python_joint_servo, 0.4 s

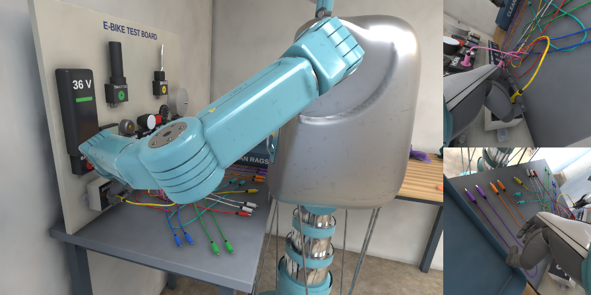R joints 96 73 -121 118 89 -47 -62, 357 -319 89, 17 -29 -94, -13 94 -31, 12, tips 17 28 106, 18 66 108, 6 43 74. L joints 52 45 -61 82 89 -49 -74, 532 213 61, 32 2 -95, -5 100 0, 1, tips 17 -35 106, 21 -57 107, 7 -45 62. Torso joints 336. Base. Camera 92 738 429, 26 -92 -30, -96 -29 4
right.servo_j([1.673, 1.281, -2.106, 2.053, 1.550, -0.815, -1.077])
right.gripper.move(0.012)
right.move_thumb(0.017, 0.028, 0.106)
right.move_index(0.018, 0.066, 0.108)
right.move_middle(0.006, 0.043, 0.074)
left.servo_j([0.907, 0.790, -1.068, 1.440, 1.554, -0.850, -1.290])
left.gripper.move(0.001)
left.move_thumb(0.017, -0.035, 0.106)
left.move_index(0.021, -0.057, 0.107)
left.move_middle(0.007, -0.045, 0.062)
torso.move(0.336)
base.move(0.000, 0.000, 0.000)

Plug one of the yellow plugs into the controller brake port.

right.servo_j([1.673, 1.281, -2.106, 2.053, 1.549, -0.815, -1.076])
right.gripper.move(0.013)
right.move_thumb(0.017, 0.027, 0.107)
right.move_middle(0.006, 0.044, 0.075)
left.servo_j([0.890, 0.790, -1.064, 1.453, 1.508, -0.785, -1.273])
left.gripper.move(0.000)
left.move_thumb(0.018, -0.043, 0.102)
left.move_index(0.021, -0.048, 0.101)
left.move_middle(0.007, -0.045, 0.063)
